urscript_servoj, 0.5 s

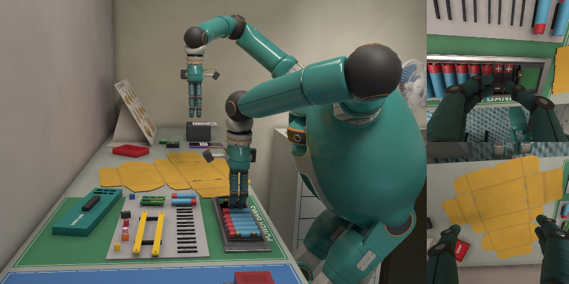R joints 155 63 -113 106 -55 76 150, 465 -131 211, 0 0 -100, 0 100 0, 126, tips 0 -75 146, 12 74 147, -12 74 147. L joints 110 98 -92 132 -83 67 -35, 384 278 46, 0 -11 -99, -1 -99 11, 19, tips 0 20 146, 12 -15 145, -12 -16 145. Torso joints 391. Base. Camera 538 1155 386, -11 -97 -22, -99 10 3
servoj([2.6983, 1.1061, -1.9804, 1.8478, -0.9577, 1.3272, 2.6229]) # right
rq_move(0) # right
set_thumb([0.000, -0.075, 0.146]) # right
set_index([0.012, 0.074, 0.147]) # right
set_middle([-0.012, 0.074, 0.147]) # right
servoj([1.9210, 1.7121, -1.6090, 2.2989, -1.4422, 1.1676, -0.6116]) # left
rq_move(217) # left
set_thumb([0.000, 0.020, 0.146]) # left
set_index([0.012, -0.015, 0.145]) # left
set_middle([-0.012, -0.016, 0.145]) # left
set_torso([0.391])
set_base([0.000, 0.000, 0.0000])

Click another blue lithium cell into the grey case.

servoj([2.6985, 1.1034, -1.9797, 1.8446, -0.9568, 1.3287, 2.6225]) # right
servoj([1.9007, 1.7041, -1.6185, 2.2961, -1.4643, 1.1502, -0.6074]) # left
rq_move(202) # left
set_index([0.012, -0.024, 0.148]) # left
set_middle([-0.012, -0.024, 0.148]) # left
set_base([0.000, 0.000, 0.0001])
